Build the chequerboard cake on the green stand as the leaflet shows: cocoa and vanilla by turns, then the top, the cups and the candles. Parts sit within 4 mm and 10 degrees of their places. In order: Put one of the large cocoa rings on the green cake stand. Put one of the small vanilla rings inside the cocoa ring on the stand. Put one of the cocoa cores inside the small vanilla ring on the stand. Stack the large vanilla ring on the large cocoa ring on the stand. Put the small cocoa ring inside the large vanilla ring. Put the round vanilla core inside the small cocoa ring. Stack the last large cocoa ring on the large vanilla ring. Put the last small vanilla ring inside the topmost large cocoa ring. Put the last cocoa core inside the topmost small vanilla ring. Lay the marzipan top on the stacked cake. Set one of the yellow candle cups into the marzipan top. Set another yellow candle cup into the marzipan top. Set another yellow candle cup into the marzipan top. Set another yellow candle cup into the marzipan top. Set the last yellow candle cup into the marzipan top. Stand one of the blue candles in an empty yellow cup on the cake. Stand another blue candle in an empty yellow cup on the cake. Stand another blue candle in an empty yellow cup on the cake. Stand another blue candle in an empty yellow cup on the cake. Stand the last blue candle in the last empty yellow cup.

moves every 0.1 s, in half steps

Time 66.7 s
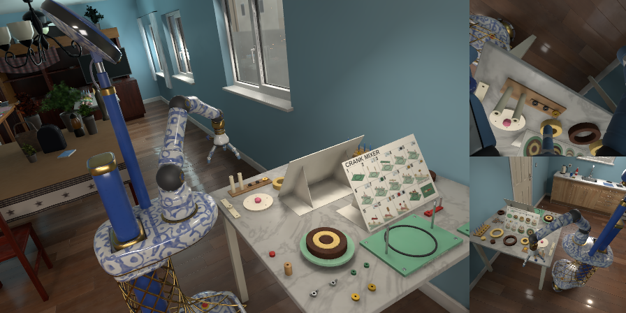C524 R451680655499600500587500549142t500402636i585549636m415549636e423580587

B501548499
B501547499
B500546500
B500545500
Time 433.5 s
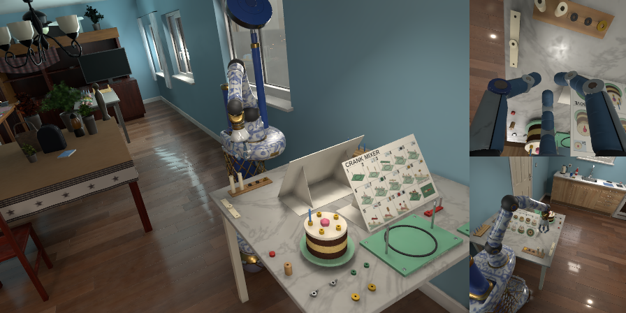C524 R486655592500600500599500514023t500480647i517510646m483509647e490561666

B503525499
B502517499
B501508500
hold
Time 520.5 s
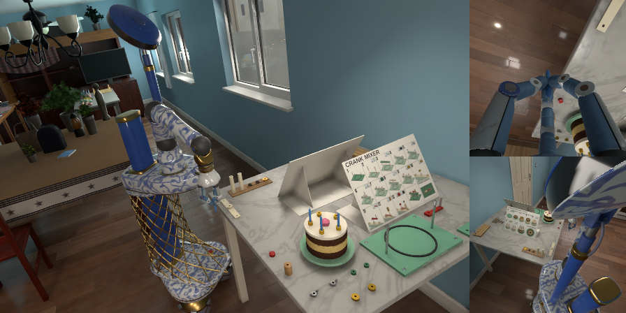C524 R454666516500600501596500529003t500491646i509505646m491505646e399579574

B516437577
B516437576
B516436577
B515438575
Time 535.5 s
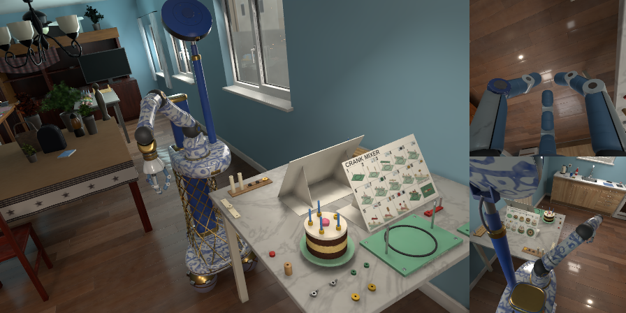C524 R393655539500600500591500460023t500481646i517510647m483509647e389575618

hold
hold
hold
hold
B500504500
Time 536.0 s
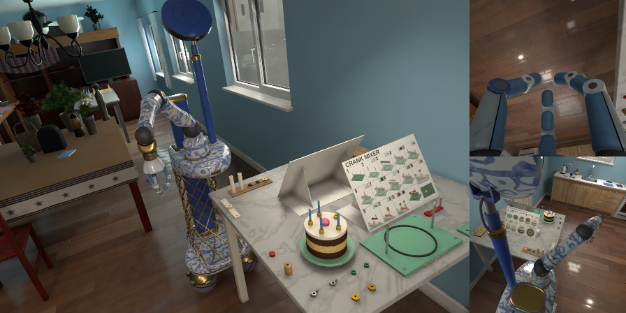C524 R393655539500600500592500460023t500481646i517510647m483509647e389575618

B500510500
B500518500
B499526499
B499533499
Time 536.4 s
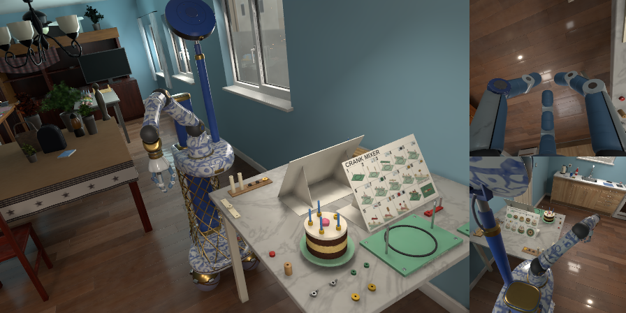C524 R400655542500600500591500460023t500481646i517510647m483509647e396575622

B499539499
B499545499
B499549499
B499552499
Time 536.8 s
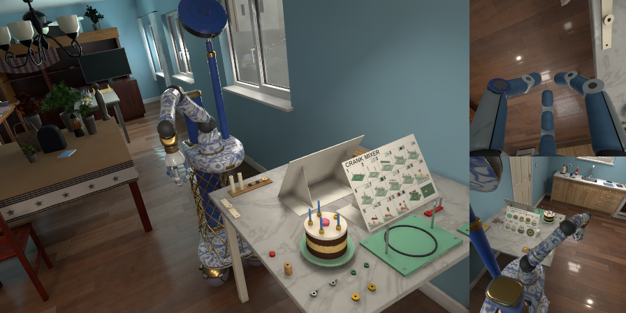C524 R416655551500600500591500459023t500481646i517510647m483509647e412575631

B499556499
B499557499
B499557499
B499555500
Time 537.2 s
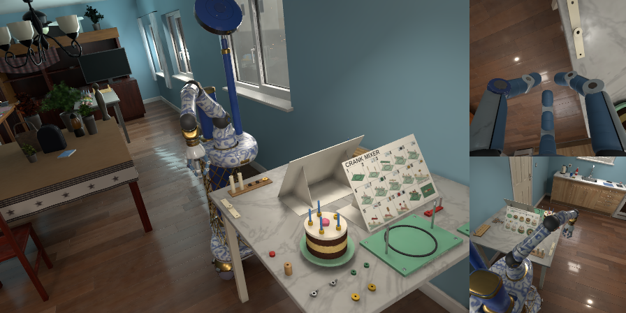C524 R438655562500600500591500459023t500481646i517510647m483509647e434575642

B499553499
B499550499
B499546499
B500541499
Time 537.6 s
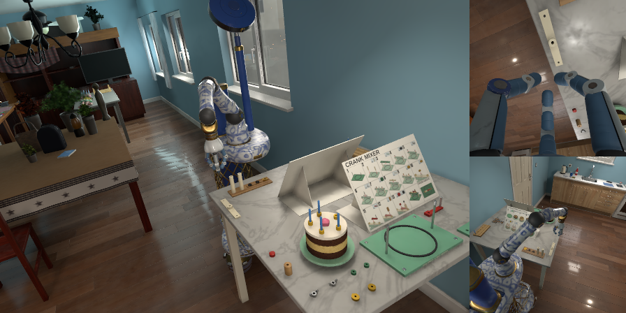C524 R457655572500600500591500459023t500481646i517510647m483509647e453575652

B500534500
B499528500
B499520500
B500512500
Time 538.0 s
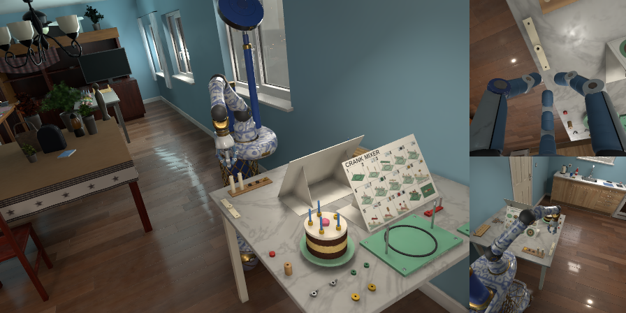C524 R468655578500600500591500459023t500481646i517510647m483509647e464575657

hold
hold
hold
hold
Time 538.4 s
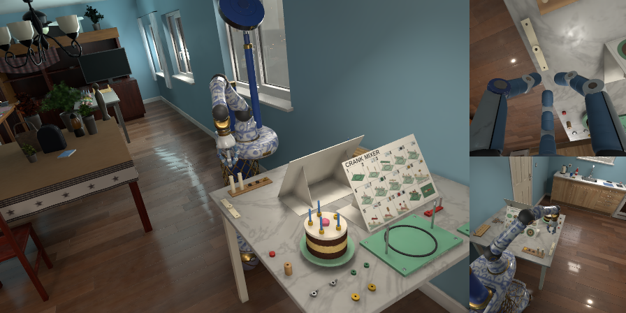C524 R469655578500600500591500459023t500481646i517510647m483509647e466575658

hold
hold
R519502513
R539506526
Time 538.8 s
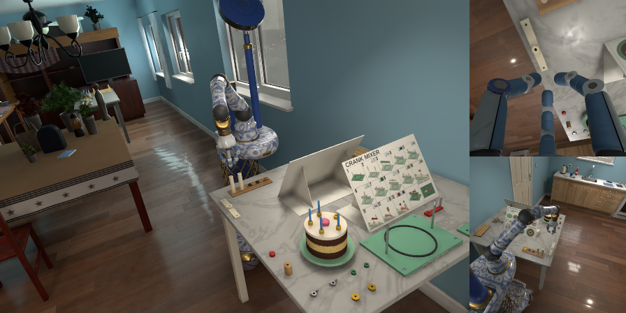C524 R470656579500600500591500459023t500481646i517510647m483509647e466574658

R560508539
R575510548
R585512556
R589514557
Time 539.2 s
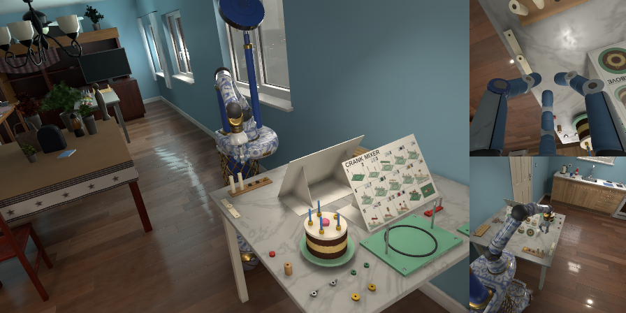C524 R486658589500600499591500459023t500481646i517510647m483509647e472567665

R589514557
R587512557
R589512559
R589514559
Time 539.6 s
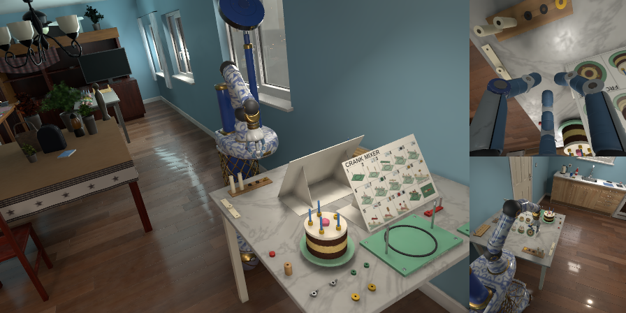C524 R505661603500600499591500459023t500481646i517510647m483509647e480562672

R589514559
R587512557
R589512559e525494511
R589514559
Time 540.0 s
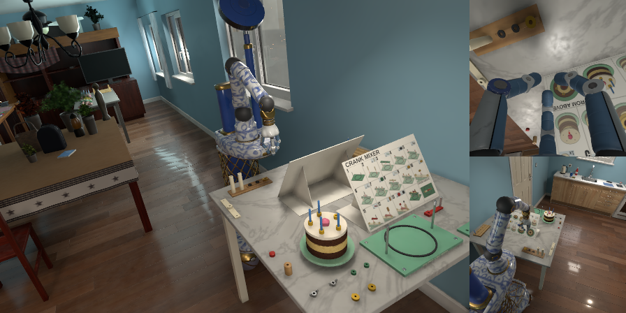C524 R524664616500600499591500459023t500481646i517510647m483509647e487559676

R587514559
R587514561
R589514559
R589514559
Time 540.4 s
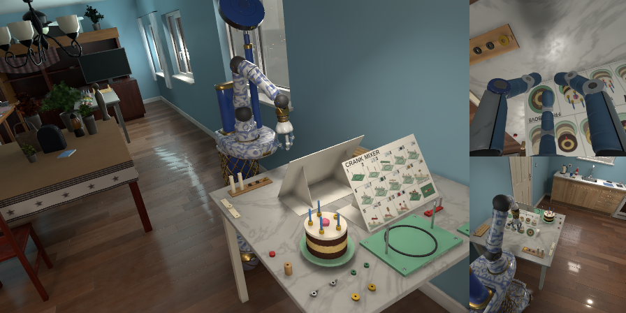C524 R543667630499600499591500459023t500481646i517510647m483509647e494559677

R587514559
R587514561
R587514561502500498500
R587514559
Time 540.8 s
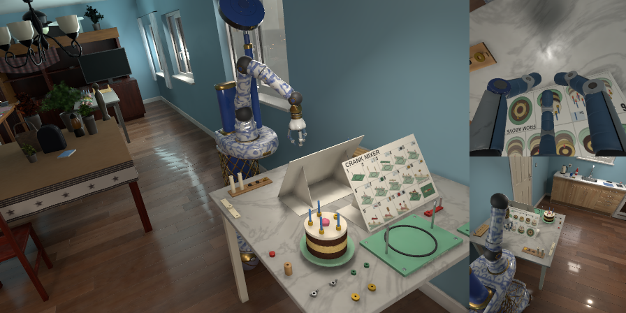C524 R562671643499600500591500459023t500481646i517510647m483509647e503561675

R587514559
R587514561
R587514561e553524487
R587514559
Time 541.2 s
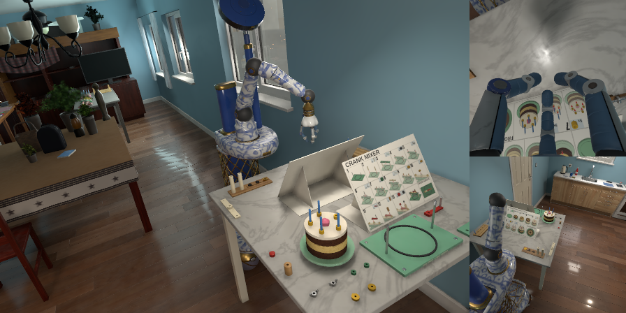C524 R581674657499600500591500459023t500481646i517510647m483509647e515565673

R587514559
R587514559
R587514559
R587514559
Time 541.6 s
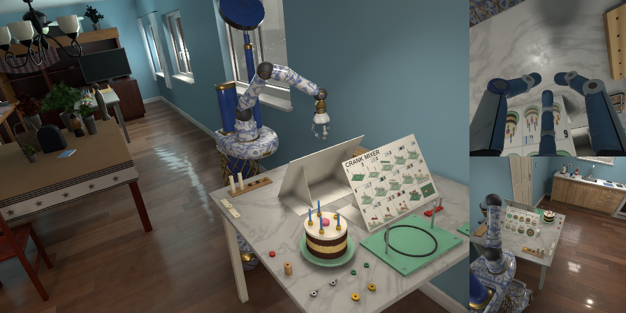C524 R600677670499600500591500459023t500481646i517510647m483509647e530572673

R587514559
R587514557
R589514557
R587516557
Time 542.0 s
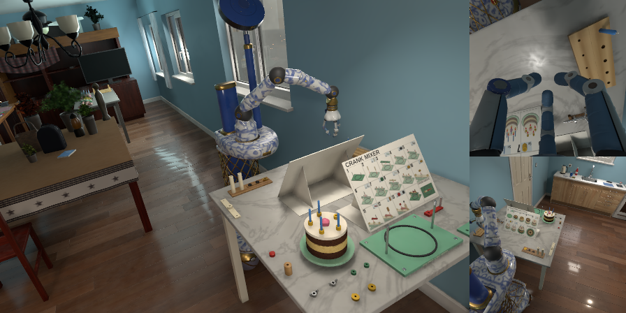C524 R619680683499600500591501459023t500481646i517510647m483509647e546582678

R587520557
R587522557e566570533
R581528552
R570532544
